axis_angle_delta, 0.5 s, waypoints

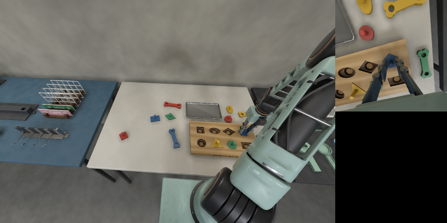R 426 -283 60, 0 -1 -100, 0 -100 1, 28. Base. Camera -5 140 751, 61 4 -79, 7 -100 0

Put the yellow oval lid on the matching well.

position: 3.6 0.6 6.7; rotation: -0.01 -0.02 -1.00 12.1; gripper: 5.2
